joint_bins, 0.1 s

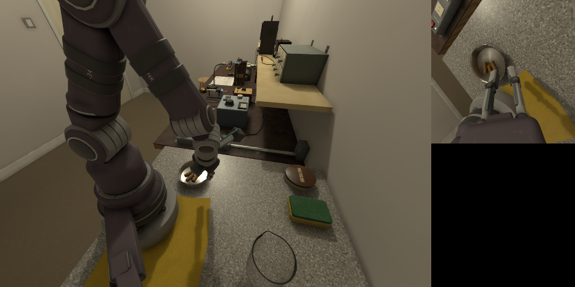R joints 45 21 5 141 -23 24 -52, 170 -24 81, 16 37 -92, 37 -88 -29, 17. Camera 46 -268 398, 42 66 -63, 84 -54 0

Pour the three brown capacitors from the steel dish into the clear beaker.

124 143 129 128 131 113 127 47
